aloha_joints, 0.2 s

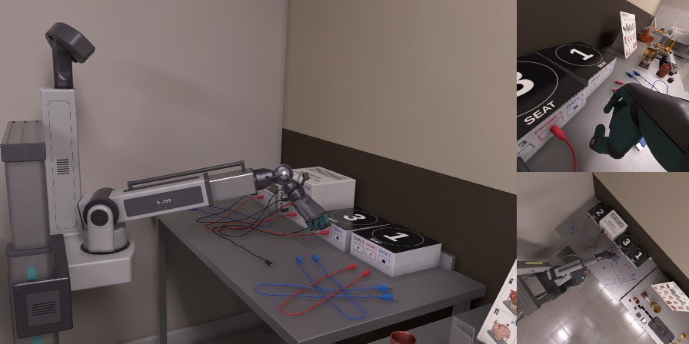R joints 16 101 131 -20 -66 70, 744 -233 83, 37 16 -92, 27 -96 -6, 9, tips 17 28 104, 18 67 105, 7 36 87, -8 31 78, -18 33 70. Torso joints 452. Base. Camera -127 -1646 683, 40 89 -24, 92 -40 3
[0.272, 1.761, 0.131, -0.350, -1.156, 1.216, 0.10, 0.017, 0.028, 0.104, 0.018, 0.067, 0.105, 0.007, 0.036, 0.087, -0.008, 0.031, 0.078, -0.018, 0.033, 0.070, 0.452, 0.000, 0.000, 0.000]

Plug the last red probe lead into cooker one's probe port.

[0.353, 1.740, 0.142, -0.310, -1.107, 1.142, 0.10, 0.017, 0.028, 0.104, 0.018, 0.067, 0.104, 0.006, 0.036, 0.086, -0.008, 0.031, 0.078, -0.018, 0.032, 0.070, 0.452, 0.000, 0.000, 0.000]
